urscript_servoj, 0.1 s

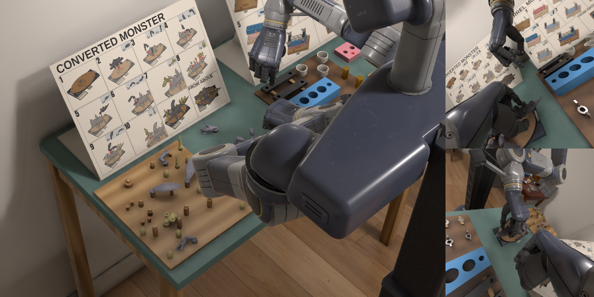R joints 29 63 -51 43 78 -107 -111, 532 -230 115, 0 0 -100, -50 87 0, 0, tips 21 44 81, 17 48 125, 6 43 74, -10 40 67, -23 38 60. L joints -20 50 -86 72 -2 -86 101, 439 -171 55, 27 -4 -96, -96 -2 -27, 19, tips 15 -23 124, 15 -70 125, 7 -43 72, -10 -40 63, -21 -39 57. Torso joints 648. Base. Camera -402 787 1345, 50 -46 -73, -66 -75 1
servoj([0.5040, 1.0909, -0.8941, 0.7441, 1.3596, -1.8744, -1.9325]) # right
rq_move(255) # right
set_thumb([0.021, 0.044, 0.081]) # right
set_index([0.017, 0.048, 0.125]) # right
set_middle([0.006, 0.043, 0.074]) # right
set_ring([-0.010, 0.040, 0.067]) # right
set_little([-0.023, 0.038, 0.060]) # right
servoj([-0.3515, 0.8768, -1.4958, 1.2490, -0.0392, -1.4998, 1.7622]) # left
rq_move(204) # left
set_thumb([0.015, -0.023, 0.124]) # left
set_index([0.015, -0.070, 0.125]) # left
set_middle([0.007, -0.043, 0.072]) # left
set_ring([-0.010, -0.040, 0.063]) # left
set_little([-0.021, -0.039, 0.057]) # left
set_torso([0.648])
set_base([0.000, 0.000, 0.0000])

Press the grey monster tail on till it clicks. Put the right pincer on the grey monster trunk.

set_middle([0.007, 0.043, 0.074]) # right
servoj([-0.3477, 0.8792, -1.4941, 1.2549, -0.0379, -1.5027, 1.7575]) # left
set_thumb([0.015, -0.022, 0.124]) # left
set_middle([0.006, -0.043, 0.074]) # left
set_ring([-0.010, -0.040, 0.065]) # left
set_little([-0.021, -0.039, 0.059]) # left
